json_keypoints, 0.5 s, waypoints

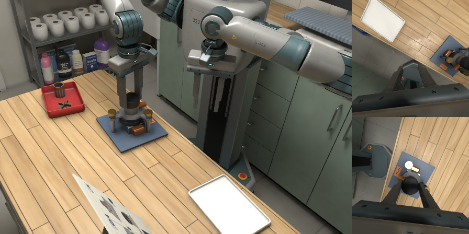R 545 -7 123, 0 0 -100, 100 -2 0, 57. L 466 232 178, 0 -1 -100, 45 -89 1, 52. Camera 1188 658 777, -63 -47 -62, -63 78 5
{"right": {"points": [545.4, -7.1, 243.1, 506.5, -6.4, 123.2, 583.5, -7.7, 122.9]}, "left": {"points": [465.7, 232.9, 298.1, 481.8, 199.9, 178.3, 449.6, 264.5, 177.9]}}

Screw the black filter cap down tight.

{"right": {"points": [544.6, -5.9, 242.7, 500.8, -9.5, 122.7, 588.6, -3.6, 122.7]}, "left": {"points": [465.6, 233.0, 298.1, 481.7, 200.1, 178.3, 449.5, 264.7, 178.0]}}
